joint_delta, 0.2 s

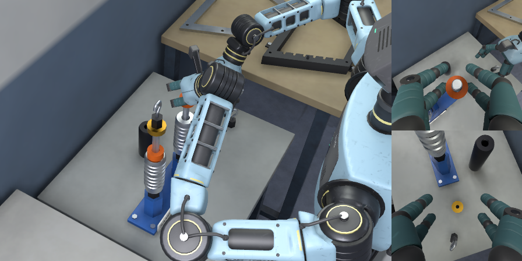R joints 99 75 -108 121 -81 53 -113, 446 -203 854, 22 45 -87, 90 -44 0, 75, tips 19 -46 131, 19 46 131, -19 45 131, -19 -45 131. L joints 74 22 -59 114 -121 85 -54, 473 -61 1012, 47 -49 -73, -72 -69 0, 27, tips 19 22 131, 19 -21 131, -19 -23 131, -19 23 132. Torso joints 599. Base. Camera 212 811 1897, 17 -65 -74, -94 -34 8

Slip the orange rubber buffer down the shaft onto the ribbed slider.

R500499500499501500500501t500501500i500500500m500500500r500500501 L458518467517458463503501t500500500i500499500m500514496r500485496
